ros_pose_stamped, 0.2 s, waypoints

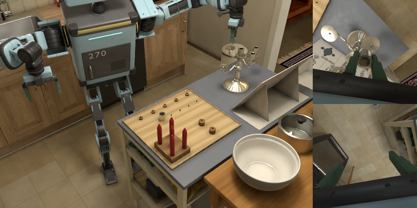R 378 -346 290, 0 0 -100, 0 100 0, 110. L 275 665 286, 0 0 -100, -68 73 0, 29. Base. Camera 1551 -259 1077, -73 26 -63, 37 93 -4
right_pose: {position: {x: 0.3783, y: -0.3459, z: 0.2898}, orientation: {x: 0.000, y: -1.000, z: -0.001, w: 0.000}}
right_gripper: {position: 0.1100}
left_pose: {position: {x: 0.2755, y: 0.6646, z: 0.2864}, orientation: {x: -0.365, y: 0.931, z: -0.002, w: 0.000}}
left_gripper: {position: 0.0289}
base: {forward: 0.0000, left: 0.0000, turn_left: 0.000}

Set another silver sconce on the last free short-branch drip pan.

right_pose: {position: {x: 0.3780, y: -0.3466, z: 0.2898}, orientation: {x: -0.001, y: -1.000, z: -0.001, w: 0.000}}
left_pose: {position: {x: 0.2740, y: 0.6716, z: 0.2704}, orientation: {x: -0.385, y: 0.923, z: -0.002, w: 0.000}}
left_gripper: {position: 0.0002}
base: {forward: 0.0000, left: -0.0001, turn_left: 0.000}
